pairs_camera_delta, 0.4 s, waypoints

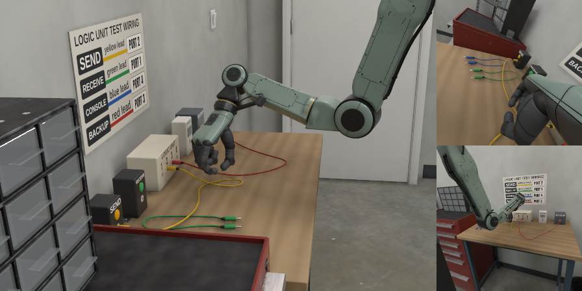R 2 73 1369, 15 97 21, -76 24 -61, 4, tips 22 39 129, 24 73 131, 8 52 89, -13 48 80. Base. Camera 1438, -4 -94 -33

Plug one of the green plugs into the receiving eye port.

position x=-5 y=+38 z=-97 rotation rx=-1.7 ry=-28.1 rz=-10.0 thumb thumb_x=+0 thumb_y=+0 thumb_z=+0 index index_x=+0 index_y=+0 index_z=+0 middle middle_x=+0 middle_y=+0 middle_z=+0 ring ring_x=+0 ring_y=+0 ring_z=-1 | base forward=+0 left=+0 turn_left=+0.0
